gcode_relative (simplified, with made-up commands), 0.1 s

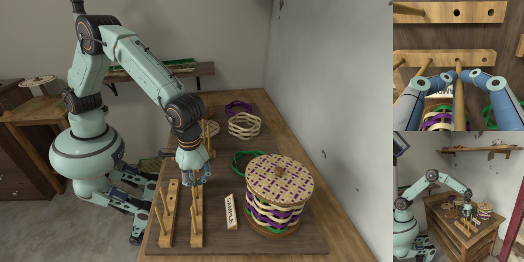R 451 -337 121, 1 0 -100, 50 86 1, 5, tips 0 -9 146, 10 6 146, -9 5 146. Base. Camera 509 -745 591, -8 82 -56, 100 3 -9

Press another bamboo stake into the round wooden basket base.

G91 G1 X-5.5 Y20.2 Z5.1 A0.0 B0.0 C0.0 S0.0
